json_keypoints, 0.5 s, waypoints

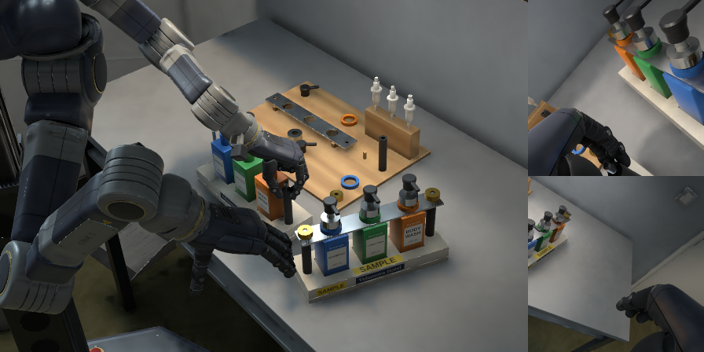R 271 -522 384, 0 0 -100, 98 20 0, 96, tips 15 -12 123, 21 106 124, 4 106 125, -13 107 122, -28 104 102. L 420 -65 115, 1 -5 -100, -100 4 -2, 9, tips 14 -34 124, 24 -57 125, 6 -58 125, -10 -43 56, -22 -42 51. Base. Camera 212 -1287 1160, 10 77 -63, 98 -19 -7
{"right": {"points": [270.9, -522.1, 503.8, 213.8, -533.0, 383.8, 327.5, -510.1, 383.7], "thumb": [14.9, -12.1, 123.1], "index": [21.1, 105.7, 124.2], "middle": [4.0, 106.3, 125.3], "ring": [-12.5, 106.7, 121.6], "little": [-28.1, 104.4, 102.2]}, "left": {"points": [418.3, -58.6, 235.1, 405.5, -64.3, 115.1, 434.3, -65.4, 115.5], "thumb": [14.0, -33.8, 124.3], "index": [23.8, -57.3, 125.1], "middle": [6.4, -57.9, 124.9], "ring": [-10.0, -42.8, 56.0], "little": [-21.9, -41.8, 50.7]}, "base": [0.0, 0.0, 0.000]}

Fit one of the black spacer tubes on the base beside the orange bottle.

{"right": {"points": [271.2, -522.2, 503.7, 214.1, -533.2, 383.7, 327.8, -510.3, 383.6]}, "left": {"points": [418.7, -58.8, 234.7, 403.2, -64.3, 114.6, 437.2, -65.4, 115.1], "thumb": [13.9, -30.5, 124.2], "index": [24.2, -60.4, 125.1], "middle": [6.5, -60.9, 124.8], "ring": [-10.1, -43.1, 55.8], "little": [-21.5, -41.8, 50.6]}, "base": [-0.1, 0.0, 0.000]}
